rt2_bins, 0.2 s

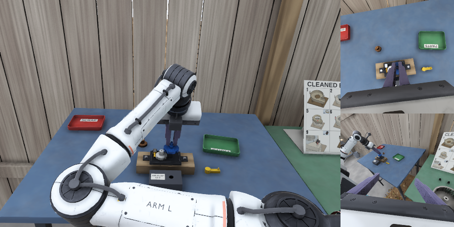R 334 -54 247, 31 78 -54, 77 -54 -33, 128. L 368 525 99, 39 16 -91, 37 -93 0, 10. Camera -232 334 520, 84 28 -46, 34 -94 6

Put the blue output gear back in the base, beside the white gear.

0 128 128 128 128 128 128 0 128 128 124 128 128 128 255
